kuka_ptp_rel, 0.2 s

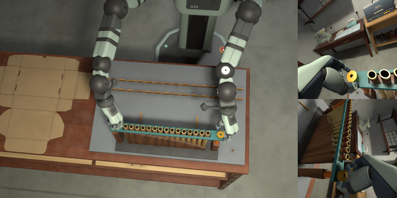R joints 129 26 14 55 -1 -41 -76, 695 -323 259, 28 -23 -93, 64 77 1, 19, tips 13 17 104, 13 60 105, 6 37 62, -8 33 55. L joints 131 -11 14 61 28 -30 35, 698 99 259, 17 -23 -96, -81 -58 0, 19, tips 13 -17 104, 13 -61 105, 5 -36 62, -8 -34 56. Torso joints 679. Base. Camera 1066 -74 1664, -33 -8 -94, -10 99 -5

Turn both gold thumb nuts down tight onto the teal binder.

R: PTP_REL {A1 -3.47, A2 2.78, A3 1.20, A4 -4.96, A5 -9.83, A6 -6.78, A7 -9.21}
R: GRIP(12.6)
R: SET_index({index_x 0.0, index_y -1.8, index_z 0.0})
L: PTP_REL {A1 -1.12, A2 -3.26, A3 1.32, A4 -1.71, A5 9.17, A6 -0.18, A7 11.56}
L: GRIP(12.8)
L: SET_thumb({thumb_x 0.1, thumb_y -1.2, thumb_z 0.0})
L: SET_index({index_x 0.0, index_y 1.1, index_z 0.0})
